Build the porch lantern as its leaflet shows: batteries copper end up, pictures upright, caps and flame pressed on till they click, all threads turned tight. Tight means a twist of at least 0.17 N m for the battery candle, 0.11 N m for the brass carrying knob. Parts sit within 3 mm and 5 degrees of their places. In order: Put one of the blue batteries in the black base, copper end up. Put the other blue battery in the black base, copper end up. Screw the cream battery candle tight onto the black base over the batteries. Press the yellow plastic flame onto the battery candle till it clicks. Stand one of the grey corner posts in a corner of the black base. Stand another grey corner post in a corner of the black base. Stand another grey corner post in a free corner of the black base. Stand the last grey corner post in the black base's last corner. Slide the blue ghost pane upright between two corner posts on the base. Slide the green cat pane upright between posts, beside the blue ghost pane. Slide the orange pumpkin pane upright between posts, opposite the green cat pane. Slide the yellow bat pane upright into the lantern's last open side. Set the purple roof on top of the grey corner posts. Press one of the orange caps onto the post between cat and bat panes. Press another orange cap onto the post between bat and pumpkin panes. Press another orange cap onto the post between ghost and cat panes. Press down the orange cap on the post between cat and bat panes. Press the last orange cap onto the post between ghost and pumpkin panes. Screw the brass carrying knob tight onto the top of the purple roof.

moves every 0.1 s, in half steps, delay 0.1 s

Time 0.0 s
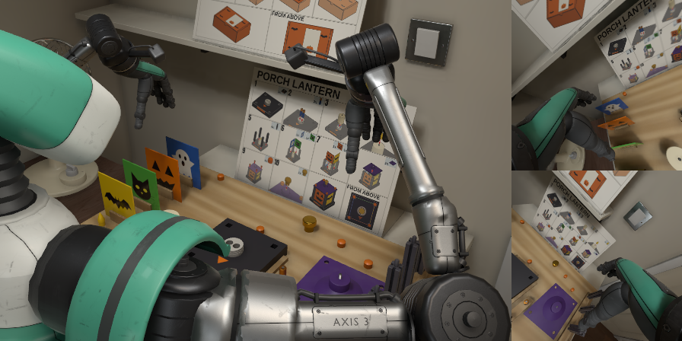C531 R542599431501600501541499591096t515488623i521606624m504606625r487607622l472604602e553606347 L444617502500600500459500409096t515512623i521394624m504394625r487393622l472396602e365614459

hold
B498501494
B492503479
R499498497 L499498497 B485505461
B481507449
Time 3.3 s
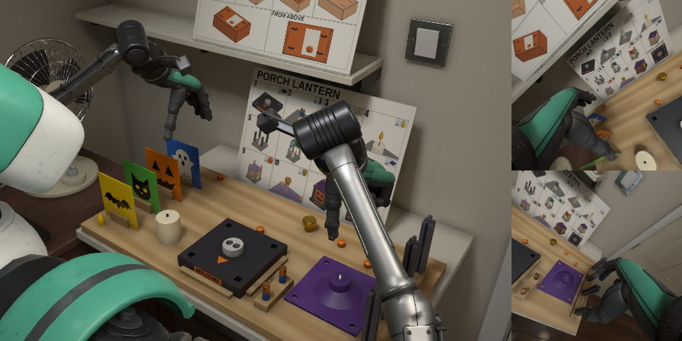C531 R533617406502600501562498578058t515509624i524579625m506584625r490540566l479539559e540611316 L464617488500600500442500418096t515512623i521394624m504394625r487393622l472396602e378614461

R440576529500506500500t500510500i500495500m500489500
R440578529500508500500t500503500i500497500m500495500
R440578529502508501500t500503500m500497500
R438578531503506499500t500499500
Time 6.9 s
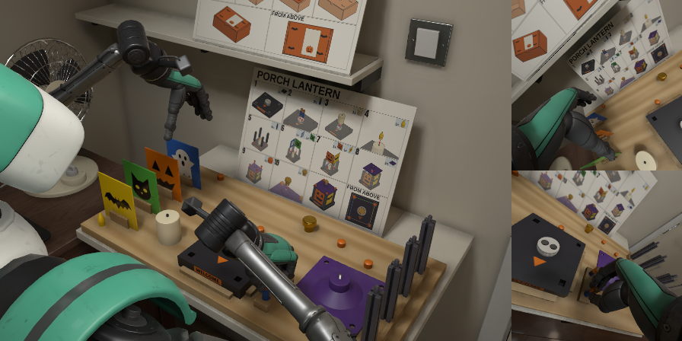C531 R504661421501600502571497570006t515536624i524556625m506557625r490540562l479540555e535628334 L464617488500600500442500418096t515512623i521394624m504394625r487393622l472396602e378614461

R473460561494490506500i499495499r500500497l500500498
R463468583491486508500e483476593
R461474590489484507500t500509497r500501498l500501498e478470596
R460476592491484508500
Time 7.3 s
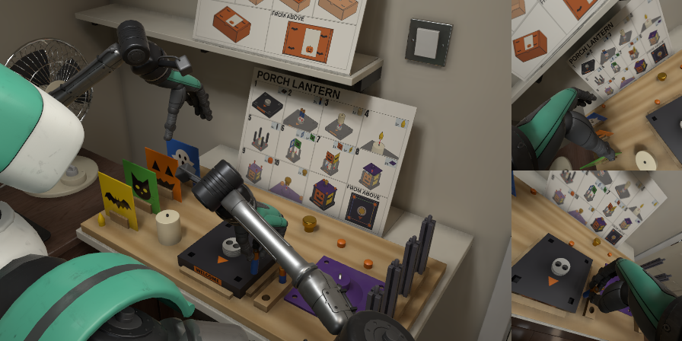C531 R498653434497600497566504575006t516536624i524556625m506557625r490540559l479540553e533625348 L464617488500600500442500418096t515512623i521394624m504394625r487393622l472396602e378614461

R460480586493486508500
R469494564494490506500r500501499l500501499
R482510538497494503500
R493512517
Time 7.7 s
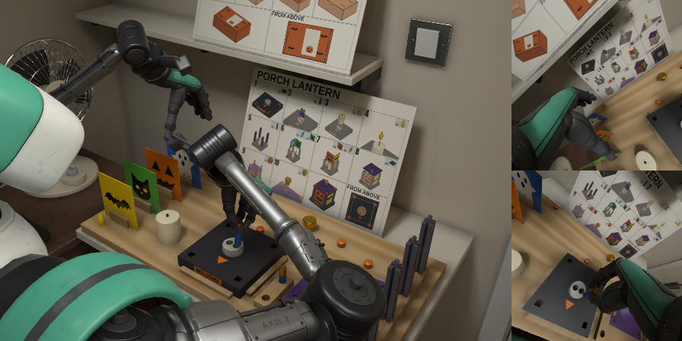C531 R490650450493599490558513580006t515536624i524556625m506557625r490541557l478541552e526621365 L464617488500600500442500418096t515512623i521394624m504394625r487393622l472396602e378614461

Rr499501499
R500500500
hold
hold
R500502500503500499500
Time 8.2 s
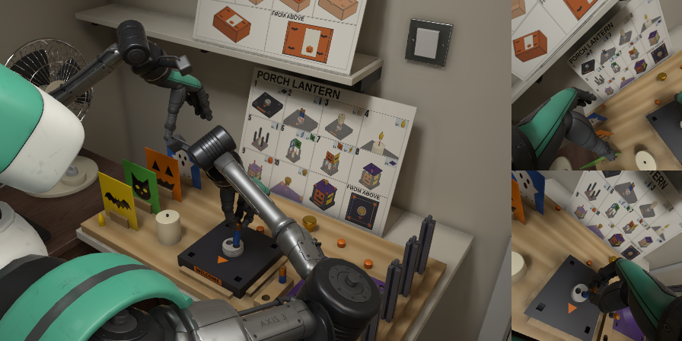C531 R490651451492599490558512581006t515536624i524556625m506557625r490542556l478542551e525621366 L464617488500600500442500418096t515512623i521394624m504394625r487393622l472396602e378614461

R501502498507500498500
R499502497507500498500
R499502497507500498500
R501504498
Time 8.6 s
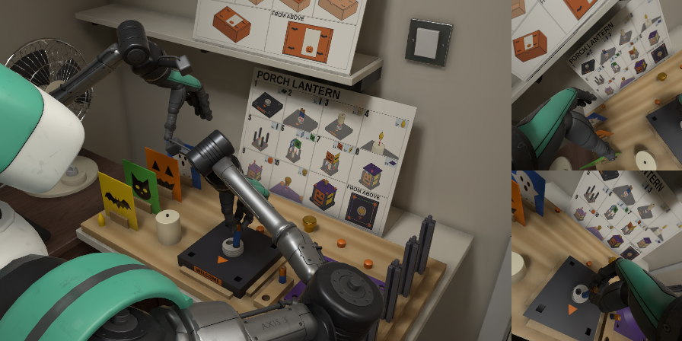C531 R490652451494600494558508581006t515536624i524556625m506557625r490542556l478542551e526622365 L464617488500600500442500418096t515512623i521394624m504394625r487393622l472396602e378614461

R500504500
R500504500
R500504500
R499506497506500495500
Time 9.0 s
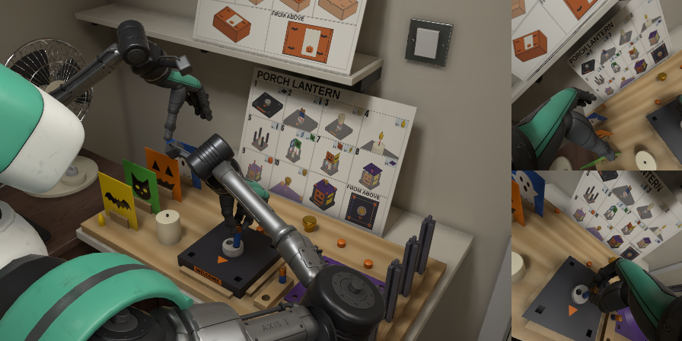C531 R490653451494600496558507581006t515536624i524556625m506557625r490542556l478542551e526622364 L464617488500600500442500418096t515512623i521394624m504394625r487393622l472396602e378614461

R495508494511500491500
R494510492514500490500
R494510492513500492500
R496510492511500493500
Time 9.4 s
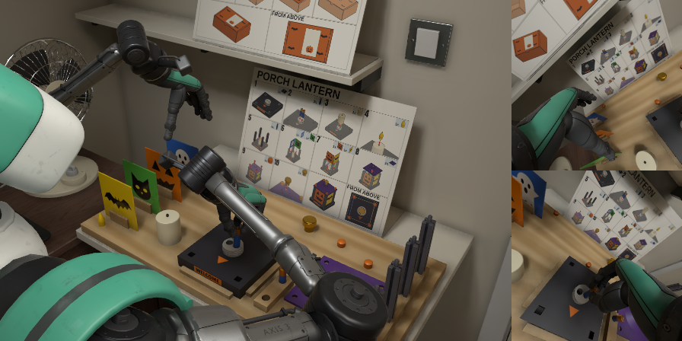C531 R489655450500600503558497581006t515536624i524556625m506557625r490542556l478542551e527623362 L464617488500600500442500418096t515512623i521394624m504394625r487393622l472396602e378614461

R497510497508500496500
R499508497
R499506497
hold
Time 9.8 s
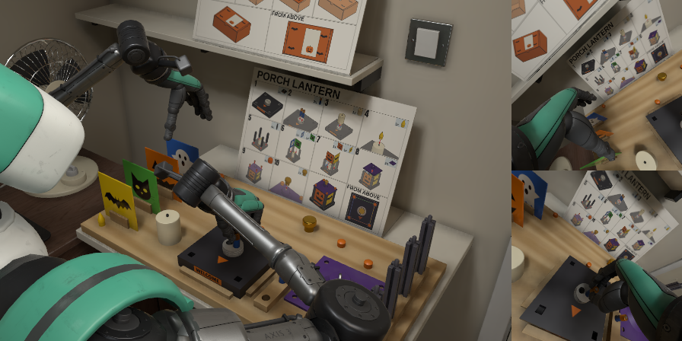C531 R489657450502600508558492581006t515536624i524556625m506557625r490542556l478542551e527625361 L464617488500600500442500418096t515512623i521394624m504394625r487393622l472396602e378614461

R500502500
hold
hold
R500500500t499506498i499496498r500501499
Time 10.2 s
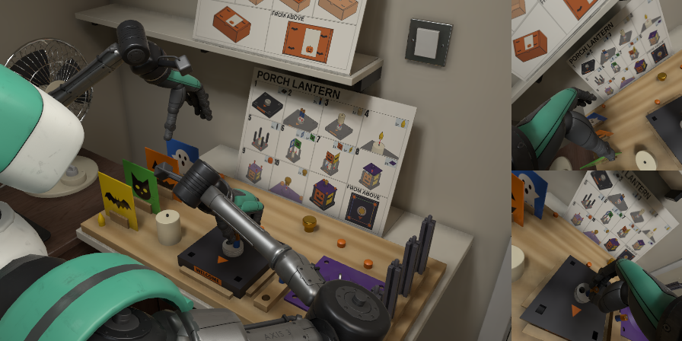C531 R489657450502600508558492581005t515536624i524556625m506557625r490542556l478542551e527625360 L464617488500600500442500418096t515512623i521394624m504394625r487393622l472396602e378614461

Rt500502499i500499499m500498499r500501500
Rt500499500i500501500m500501500r500499500
Ri500502500m500502500r500499500
Rt500499500i500502500m500502500
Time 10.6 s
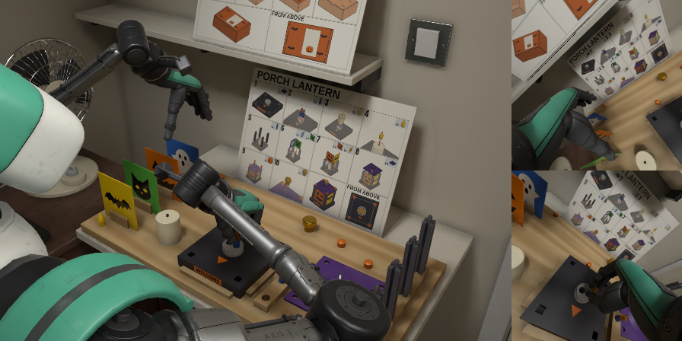C531 R489657450502600508558492581008t515534624i524557625m506558625r490542556l478542551e527625360 L464617488500600500442500418096t515512623i521394624m504394625r487393622l472396602e378614461

R500496500t500498500i500503500m500503500
R500480500t500494500i500508500m500507500r500500501l500499501
R503466497t500488500i500513500m500512500r500499504l500500503
R523468480498500499500t500491500l500499503
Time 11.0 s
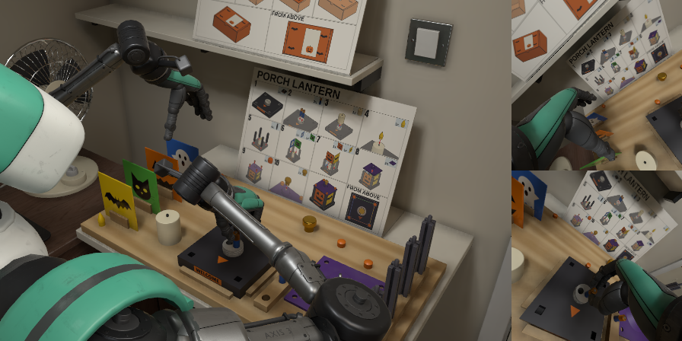C531 R489656450502600508558492581014t515532624i524561625m506562625r490541557l478541551e528624361 L464617488500600500442500418096t515512623i521394624m504394625r487393622l472396602e378614461

R549480463r500499506l501497504
R564494451496500501500l501498504e531498434
R570506444495500503500r500500504l501499503
R572512445495500503500t500499500r500500502
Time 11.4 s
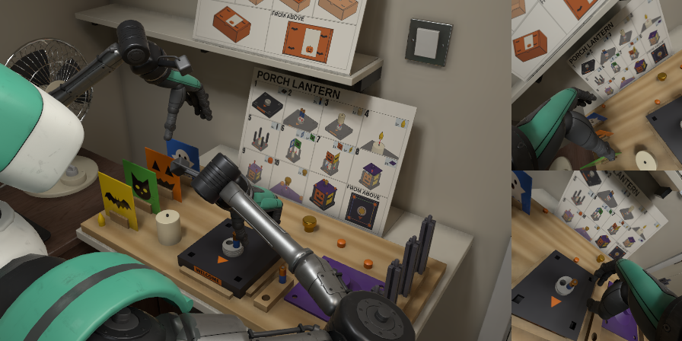C531 R499652442502600506558494581033t515523624i524571625m506571625r490540563l479539557e532622353 L464617488500600500442500418096t515512623i521394624m504394625r487393622l472396602e378614461

R566514450495500503500r500500502l500500502
R545520464496500501500
R525524481
R511516493
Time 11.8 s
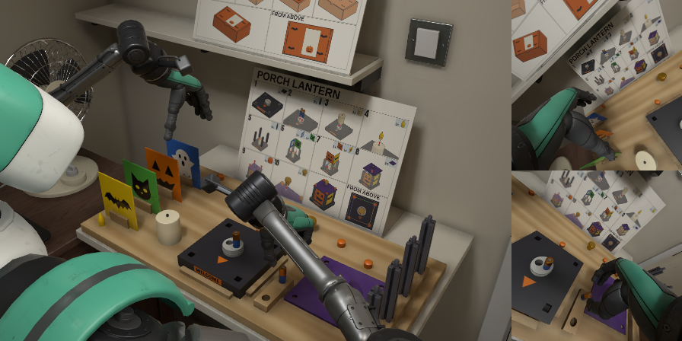C531 R511655432501600503558497581034t515523624i524572625m506571625r490540566l478539559e537621337 L464617488500600500442500418096t515512623i521394624m504394625r487393622l472396602e378614461

hold
hold
R498500499
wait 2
R500508500t500504500i500495500m500495500
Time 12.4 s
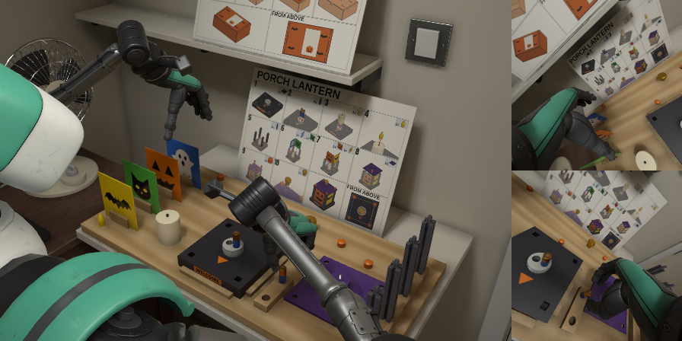C531 R512657432501600503558497581034t515523624i524572625m506571625r490540566l478539559e538621336 L464617488500600500442500418096t515512623i521394624m504394625r487393622l472396602e378614461

R500518500t500510500i500490500m500489500
R498522499i500489500m500489500
R498520499t500509501i499490500
R500518500t500502501i499495500m500495500
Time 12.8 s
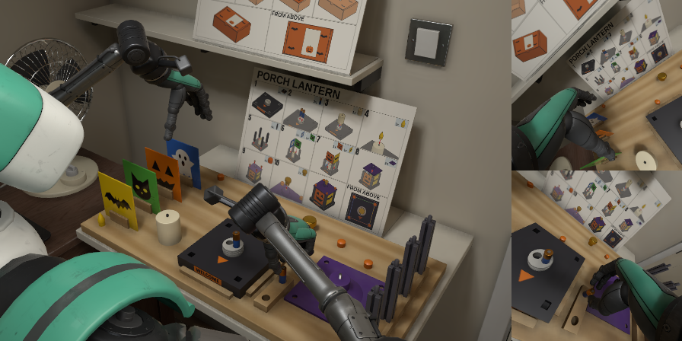C531 R512661432501600502558497581015t515531624i524561625m506561625r490540566l478539559e537622335 L464617488500600500442500418096t515512623i521394624m504394625r487393622l472396602e378614461

R500518500t500502500i500497500
Rt500502499i500499500m500499500
R500504500t501507498i500497499m500498499r500500499l501500499
Rt501510497i499495498m500496498r500500497l501500497
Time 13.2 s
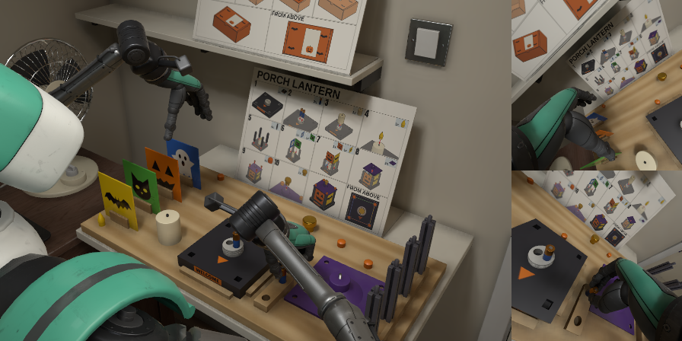C531 R512663432501600503558497581009t515534624i524558625m506558625r490540566l478539559e537623335 L464617488500600500442500418096t515512623i521394624m504394625r487393622l472396602e378614461

Rt501510497i499494498m500495498
Rm500495498r500500497l501500497
Rr500500497l501501497
hold
R500496500r500500497l500500498
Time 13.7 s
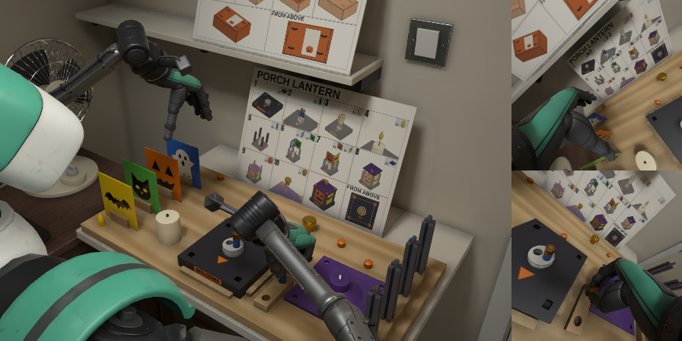C531 R512664432501600503558497581006t515536624i524556625m506557625r490540562l479539555e537624335 L464617488500600500442500418096t515512623i521394624m504394625r487393622l472396602e378614461

R500478500r500501497l500500498
R497456501
R489432507497496501500
R480416517497492503500r500501498l500501499
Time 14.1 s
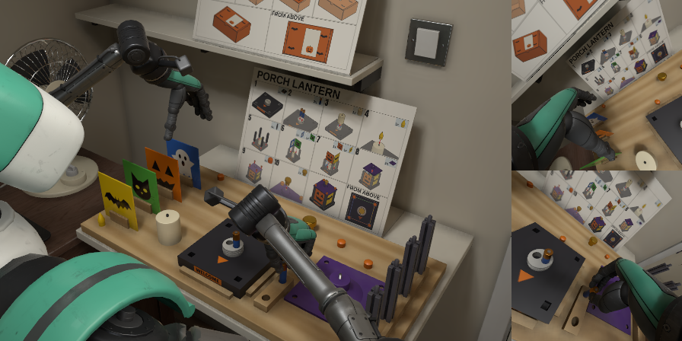C531 R512659432501600503558497581006t515536624i524556625m506557625r490541558l479540553e537622336 L464617488500600500442500418096t515512623i521394624m504394625r487393622l472396602e378614461

R466414529495486503500
R454420540493482502500
R447428548491480503500r499501499l500501499
R442436551490478505500
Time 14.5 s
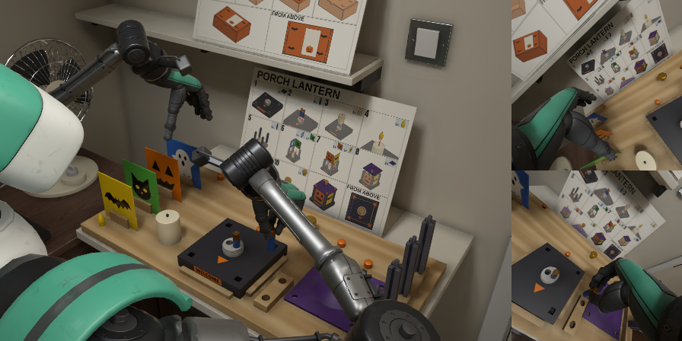C531 R505642438499600499550501586006t515536624i524556625m506557625r490541557l479541552e536616346 L464617488500600500442500418096t515512623i521394624m504394625r487393622l472396602e378614461

R437446554490476505500
R434460555492474506500
R443500549492478504500
R454542538495482503500e472520537
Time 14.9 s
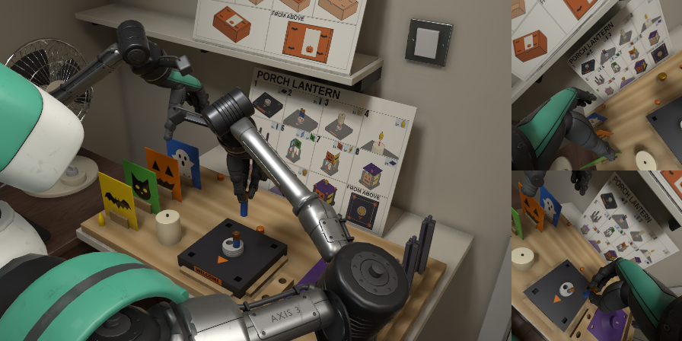C531 R492631449497600491534510594006t515536624i524556625m506557625r490542556l478541551e530610363 L464617488500600500442500418096t515512623i521394624m504394625r487393622l472396602e378614461

R474576521e484542512
R494588506
R501578498
R501556498
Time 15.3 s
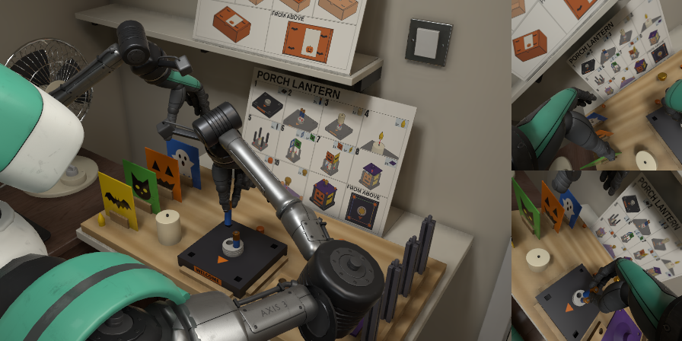C531 R486644454496599488526513596006t515536624i524556625m506557625r490542556l478541551e526616367 L464617488500600500442500418096t515512623i521394624m504394625r487393622l472396602e378614461

R498530499
R500510500500500500500
hold
hold
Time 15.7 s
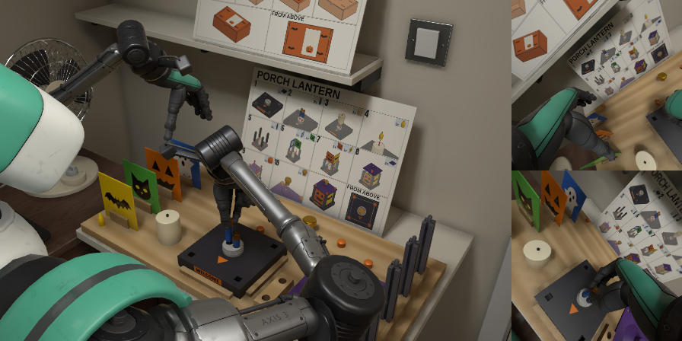C531 R486652454496599488526512596006t515536624i524556625m506557625r490542556l478541551e526619366 L464617488500600500442500418096t515512623i521394624m504394625r487393622l472396602e378614461

R501500498502500501500
R501504498
hold
R500504500
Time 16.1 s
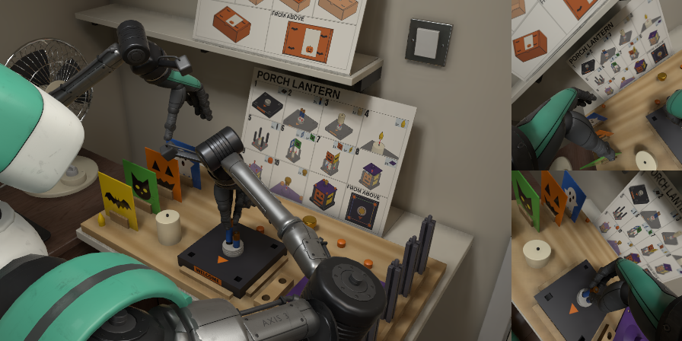C531 R486652454496599489526512596006t515536624i524556625m506557625r490542556l478541551e526620365 L464617488500600500442500418096t515512623i521394624m504394625r487393622l472396602e378614461

R500504500
R500506500503500499500
R499506497508500496500
R498506493514500496500
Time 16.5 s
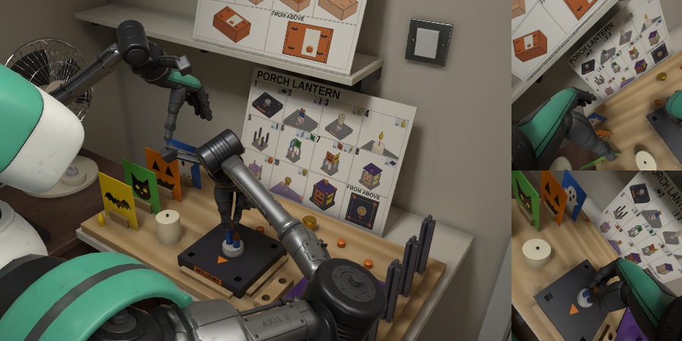C531 R486653454496599489526512596006t515536624i524556625m506557625r490542556l478541551e526620365 L464617488500600500442500418096t515512623i521394624m504394625r487393622l472396602e378614461

R497508491516500497500
R497510489516500497500
R498510493511500497500
R499512496507500498500
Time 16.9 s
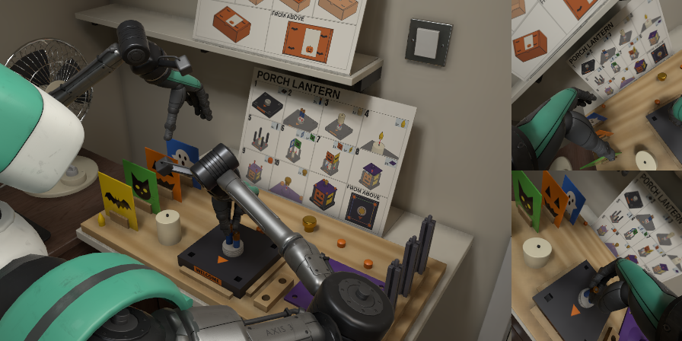C531 R485655453499600500527500596006t515536624i524556625m506557625r490542556l478541551e528622360 L464617488500600500442500418096t515512623i521394624m504394625r487393622l472396602e378614461

R499510497
R501506498
R500502500
hold
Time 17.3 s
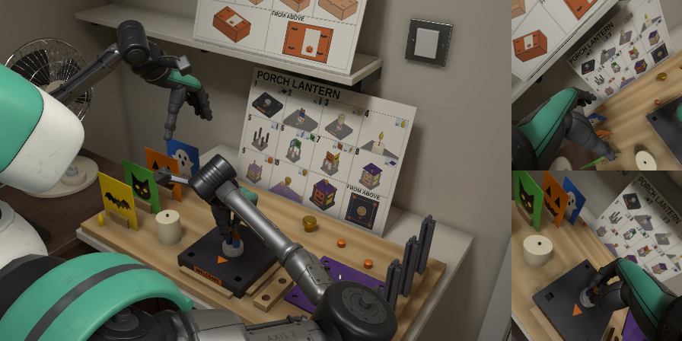C531 R485657452500600503527497596006t515536624i524556625m506557625r490542556l478541551e529624359 L464617488500600500442500418096t515512623i521394624m504394625r487393622l472396602e378614461

hold
hold
Li501500500r500508501l500501501
Li502500500m501500500r500538496l502520507
Lm502500500r502563471l505552498
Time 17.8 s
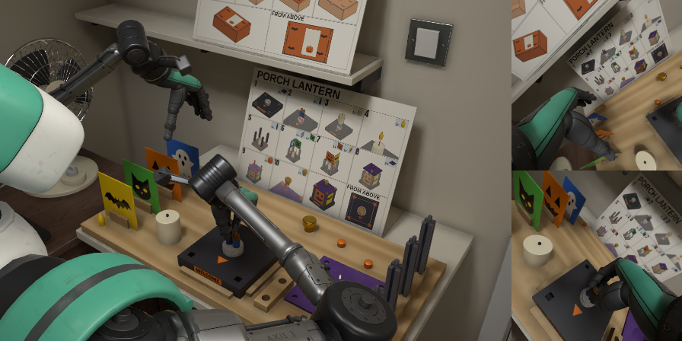C531 R485657452500600503527497596006t515536624i524556625m506557625r490542556l478541551e529624359 L464617488500600500442500418096t515512623i521394624m504394625r487395622l472396602e378614461

Li502500500r502553451l507562471
Lr502525452l505540452
Lr501504473l502513464
Ll500500483
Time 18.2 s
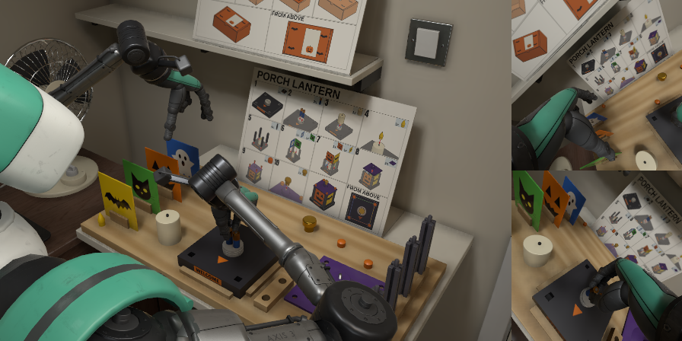C531 R485657452500600503527497596006t515536624i524556625m506557625r490542556l478541551e529624359 L464617488500600500442500418096t515512623i524395624m506394625r489460576l479462577e378614461

hold
Rt500504499i499497499m500498499 Lt500495501i500509501m500506500r500500499l500499497
Rt501500500i500499500m500499500 Lt500489501i500514501m500511500
Rt500499500i500501500m500501500 L500498500t500489501i500513500m500512500
